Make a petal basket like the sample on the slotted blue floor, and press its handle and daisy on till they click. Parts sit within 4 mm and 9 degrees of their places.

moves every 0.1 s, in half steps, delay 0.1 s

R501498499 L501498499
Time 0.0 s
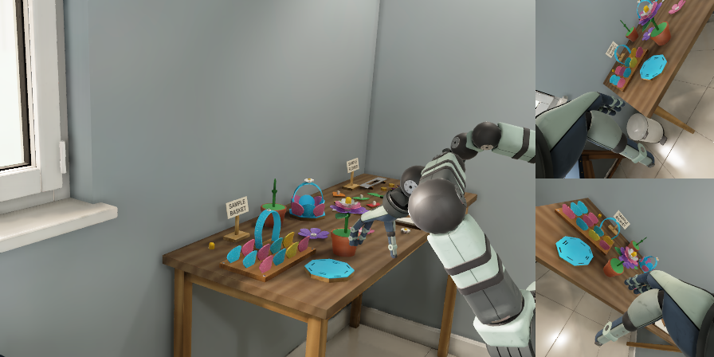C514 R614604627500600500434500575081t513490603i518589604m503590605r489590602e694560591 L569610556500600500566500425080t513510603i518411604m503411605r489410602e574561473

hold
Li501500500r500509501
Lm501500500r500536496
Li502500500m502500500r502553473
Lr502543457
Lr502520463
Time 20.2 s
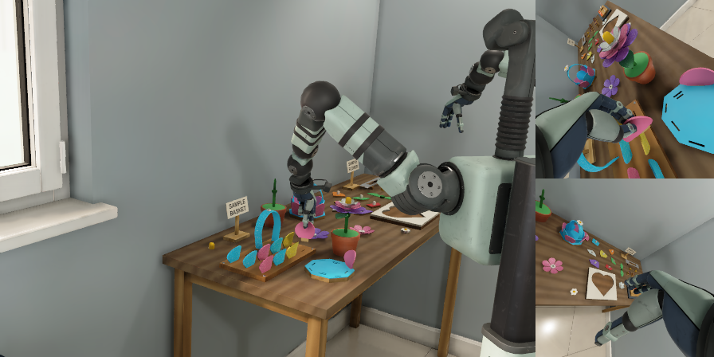C514 R652561697501600500473500596081t513490603i518589604m503590605r489590602e709517630 L541628645497598482484482403000t512466604i521456605m505455605r491464548e537529577

L550518497503432500500
L528536498503460500500
L511550497501484499500
L500546497
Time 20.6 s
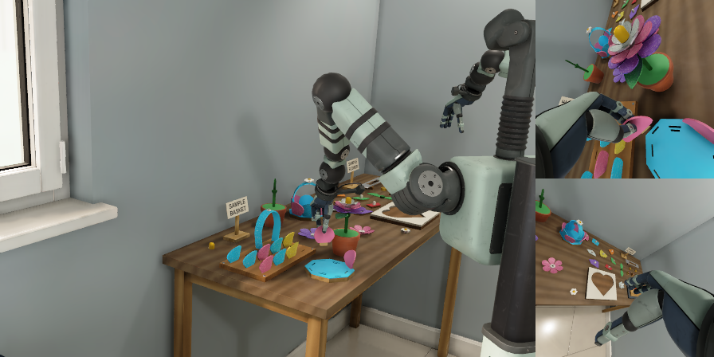C514 R652561698500600500473500596081t513490603i518589604m503590605r489590602e709517630 L550634645504599484524483404000t512466604i521456605m505455605r491464547e540529586

L499530499
L501514499
hold
hold
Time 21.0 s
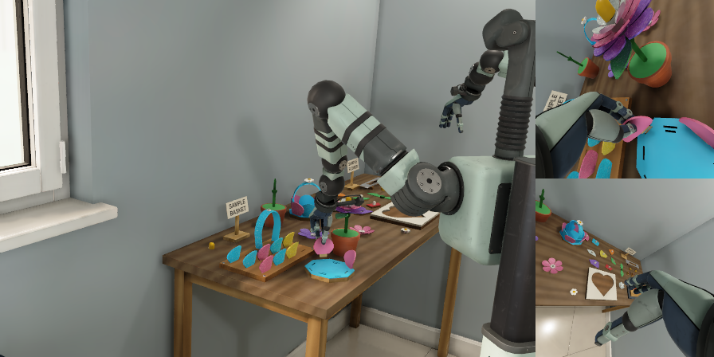C514 R652561698501600500473500596081t513490603i518589604m503590605r489590602e709517630 L550640645504599484525483405000t512466604i521456605m505455605r491464547e539532588

hold
hold
hold
L499498499
L499498499
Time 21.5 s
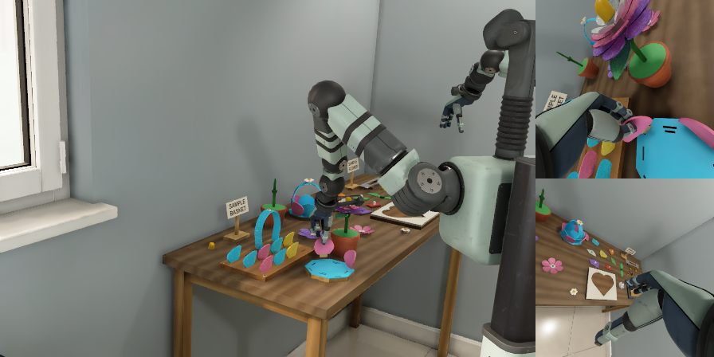C514 R652561698500600500473500596081t513490603i518589604m503590605r489590602e709517630 L550640645504599484525483405000t512466604i521456605m505455605r491464547e539532588

hold
hold
L500502497501494504500
L501504496501488507500t503487495
L503508497
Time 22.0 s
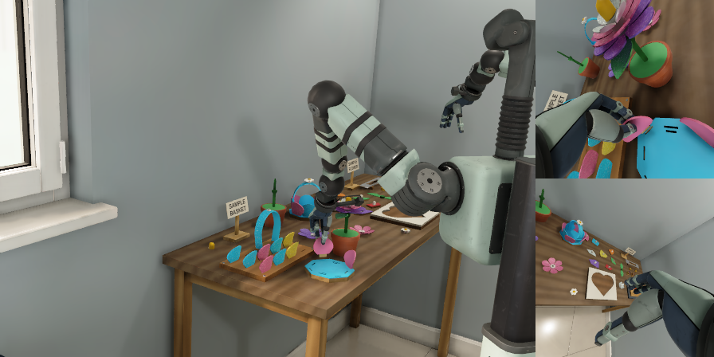C514 R652561698501600500473500596081t513490603i518589604m503590605r489590602e709517630 L550640644503599484528484405000t512466604i521456605m505455605r491464547e540531590

L503510497500496503500
L500512497
L500514497
L501514499
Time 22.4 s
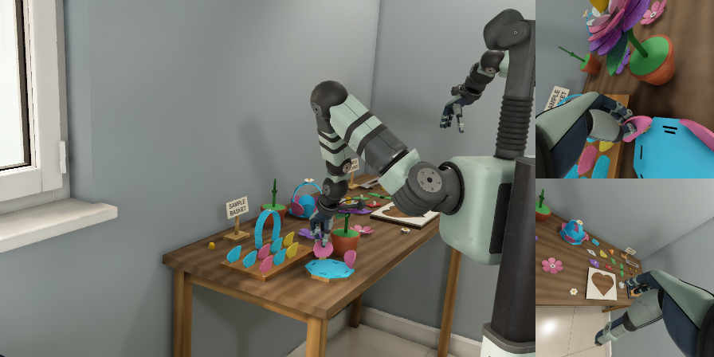C514 R652561698500600500473500596081t513490603i518589604m503590605r489590602e709517630 L550642644502599484531484406000t512466604i521456605m505455605r491464547e541532592

L501510499
hold
L501500499
hold
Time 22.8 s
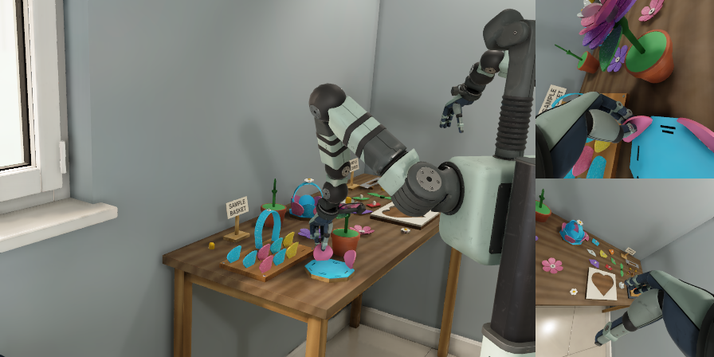C514 R652561698501600500473500596081t513490603i518589604m503590605r489590602e709517630 L550645644502599484531484406000t512466604i521456605m505455605r491464547e541534593

hold
Lt501493498i499503499m500503499
Lt499500500i500501500m500501500
Lt500501500i500499500m500499500
hold
L501498499t501500500i500499500m500499500
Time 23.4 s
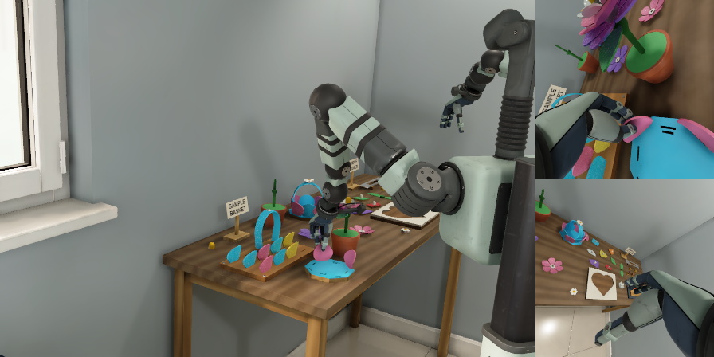C514 R652561698500600500473500596081t513490603i518589604m503590605r489590602e709517630 L550645644502599484531484406001t512468605i521455605m505454605r491464547e541534593

L501496499t500501500i500498500m500498500
L500486500t500505500i500495500m500495500
L501476501t500508500i500491500m500492500r500501504
L500458503i499492500
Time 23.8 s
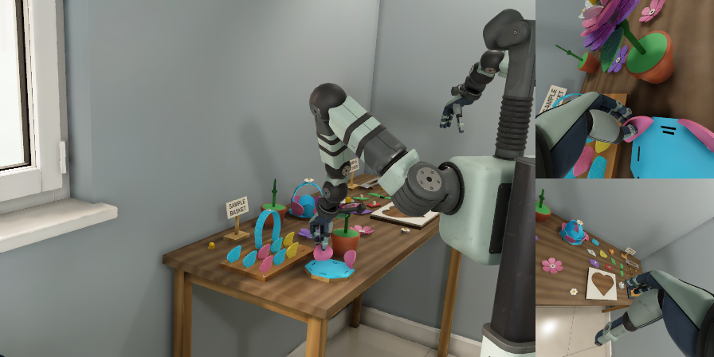C514 R652561698501600500473500596081t513490603i518589604m503590605r489590602e709517630 L550643645502599484531484406007t512471604i521451605m505450605r491464547e541532592

L499446504500496500500r500501505
L493456498500476500500r500501504
L485476490500454500500r500501504
L473490481499428499500
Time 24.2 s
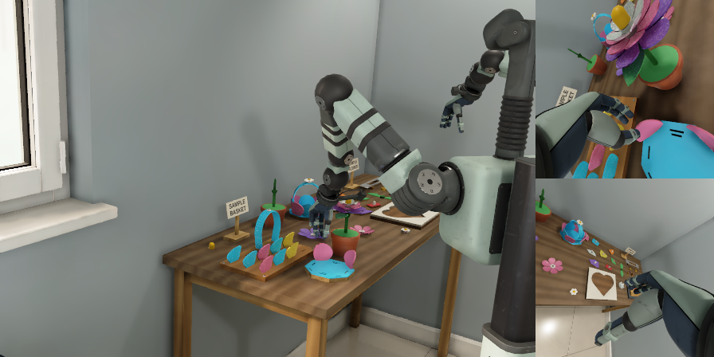C514 R652561697501600500473500596081t513490603i518589604m503590605r489590602e709517630 L549635645503599484537484409018t512476604i520445605m505445605r491465553e544527589

L467496474499406499500e532494533
L462498470500394497500
L461498468501392499500
L461498465501390499500
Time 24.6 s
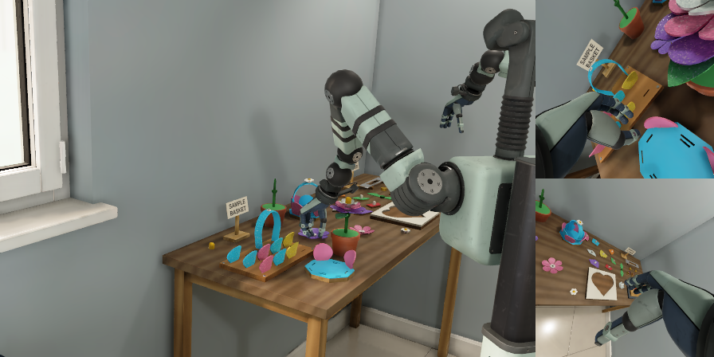C514 R652561698500600500473500596081t513490603i518589604m503590605r489590602e709517630 L543634640513598489584483448019t512476604i520445605m505445605r491466555e550525594

L461500465501390499500
L462500467501390499500
L462500467501390499500
L464500465501392499500
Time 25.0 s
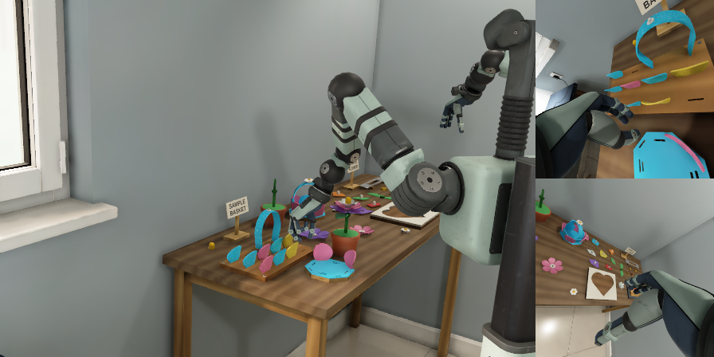C514 R652561698500600500473500596081t513490603i518589604m503590605r489590602e709517630 L534633633518598505592482534019t512476604i520445605m505445605r491466555e551529599

L464500465501392499500
L465498467501392499500
L465498467503392500500
L468500467503392500500
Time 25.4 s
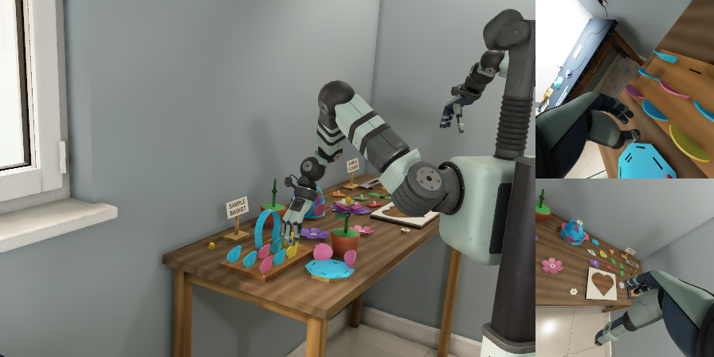C514 R652561698500600500473500596081t513490603i518589604m503590605r489590602e709517630 L527633628511598516549480585019t512476604i520445605m505445605r491466555e545533598

L467500468501392501500
L467500468501392501500
L468502470503394503500
L471512473503400503500
